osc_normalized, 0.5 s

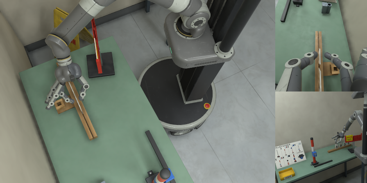R 643 224 141, -5 62 -78, 98 19 10, 20, tips 0 -23 176, 30 125 157, 0 20 178, -30 124 157. Base. Camera 483 737 1310, -10 -39 -92, -98 20 2

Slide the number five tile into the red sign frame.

[0.001, 0.003, -0.065, 0.000, 0.000, 0.000, 0.73, 0.000, 0.000, 0.000, 0.000, 0.000, 0.000, 0.000, 0.000, 0.000, 0.000, 0.000, 0.000, 0.000, 0.000, 0.000]
